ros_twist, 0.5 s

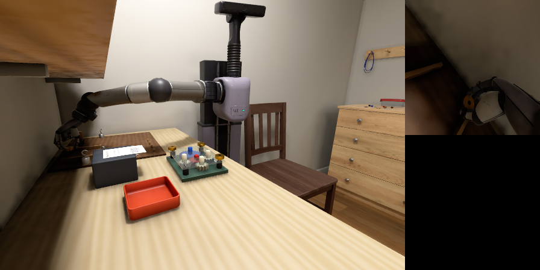R 113 -744 813, 0 0 -100, 20 -98 0, 23, tips 13 21 104, 20 57 105, 6 57 105, -8 35 48. Base. Camera 945 -478 1043, -92 32 -25, 33 95 0

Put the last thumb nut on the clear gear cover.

twist: {linear: {x: 0.010, y: 0.108, z: 0.046}, angular: {x: 0.00, y: 0.00, z: 0.54}}
gripper: {position: 0.009}
thumb: {thumb_x: 0.000, thumb_y: 0.003, thumb_z: -0.002}
index: {index_x: 0.000, index_y: 0.000, index_z: 0.000}
middle: {middle_x: 0.000, middle_y: 0.000, middle_z: 0.000}
ring: {ring_x: 0.000, ring_y: 0.000, ring_z: 0.000}
cmd_vel: {linear: {x: 0.000, y: 0.000}, angular: {z: 0.000}}
